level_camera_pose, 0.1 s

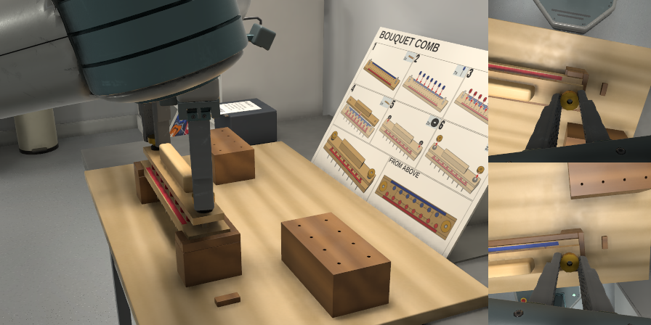R -62 311 718, 0 100 0, 11 0 -99, 28. L -156 311 967, 0 100 0, -63 0 78, 27. Camera 441, -1 35 94, 100 3 0
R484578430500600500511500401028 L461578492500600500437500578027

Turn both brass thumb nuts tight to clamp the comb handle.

R484578430500600500449500414000 L461578492500600500501500600000
